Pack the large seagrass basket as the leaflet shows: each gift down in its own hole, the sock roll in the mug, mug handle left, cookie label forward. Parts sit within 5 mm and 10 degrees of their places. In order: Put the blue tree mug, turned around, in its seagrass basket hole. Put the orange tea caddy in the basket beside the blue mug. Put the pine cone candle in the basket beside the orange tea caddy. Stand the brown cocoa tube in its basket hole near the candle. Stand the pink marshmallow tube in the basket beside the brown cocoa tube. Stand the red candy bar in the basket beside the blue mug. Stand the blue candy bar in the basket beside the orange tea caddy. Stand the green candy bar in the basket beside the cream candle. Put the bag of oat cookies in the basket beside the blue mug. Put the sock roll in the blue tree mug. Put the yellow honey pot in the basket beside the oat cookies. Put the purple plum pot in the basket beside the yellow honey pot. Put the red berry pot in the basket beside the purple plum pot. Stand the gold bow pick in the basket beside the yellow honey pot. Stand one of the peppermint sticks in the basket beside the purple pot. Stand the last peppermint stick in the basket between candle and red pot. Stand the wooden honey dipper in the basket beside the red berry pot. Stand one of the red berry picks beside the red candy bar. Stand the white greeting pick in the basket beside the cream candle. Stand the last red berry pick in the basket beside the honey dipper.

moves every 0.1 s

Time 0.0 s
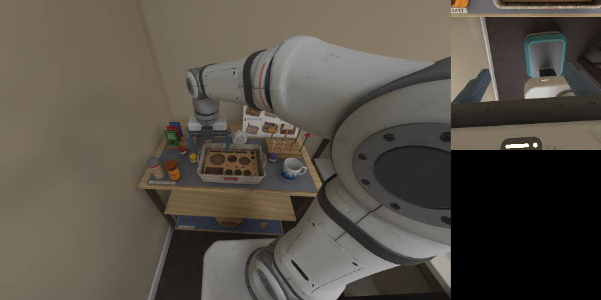C545 R487591344499600500600501501110e534514266

hold
B497500503
B489500509
B479500519
B469499531
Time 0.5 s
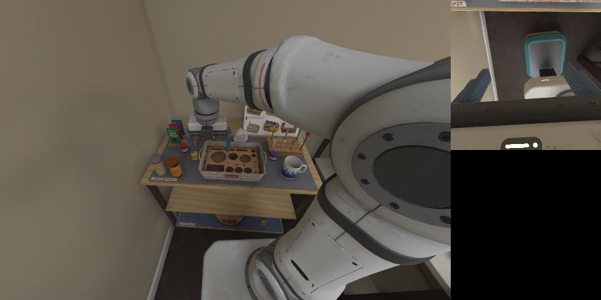C545 R487591344499600500600501501110e534514268

B461499541
R499500499 B454499549
B451498557
B450498561
B452498561
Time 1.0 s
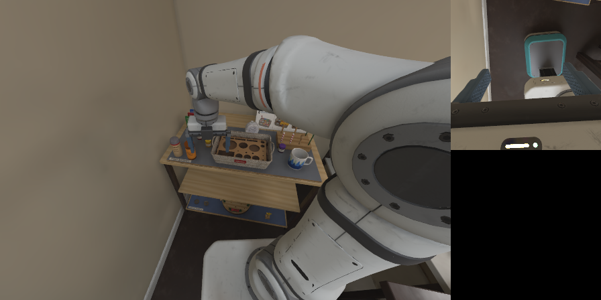C544 R487591344499600500600501501110e534514269

B457497559
R500500500 B464497554
B473496543
B483495528
B495495516
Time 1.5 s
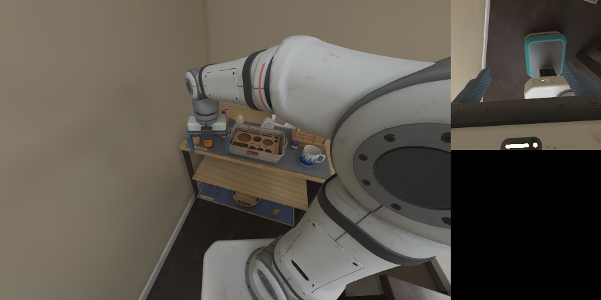C544 R487591344499600500600501501110e534514267

R501501503 B506494516
B515494529
R500500501 B525495549
B534497572
B541498592
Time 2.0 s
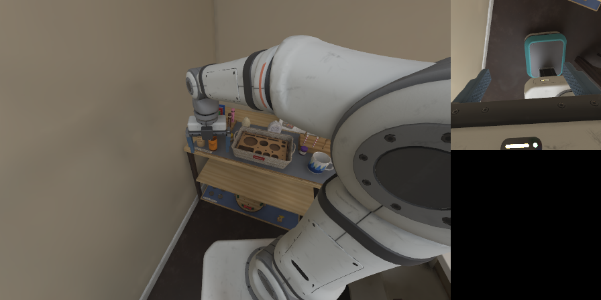C545 R487591344499600500600501501110e534514264

R499501500 B545500607
R499500499500499500500 B549503618
B550505621
B548506618
B542506607
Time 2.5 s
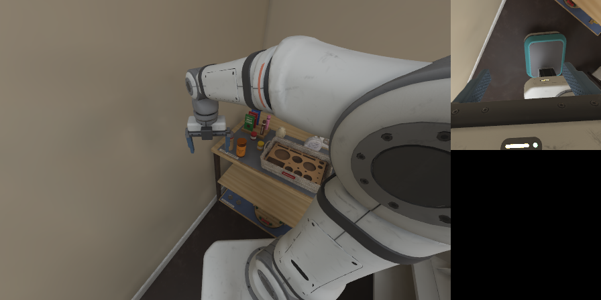C545 R487592343500600499600500502110e534514265

B538511587
B529512562
B514509538
R505496494 B505511510
R502498498501501500500 B503514487
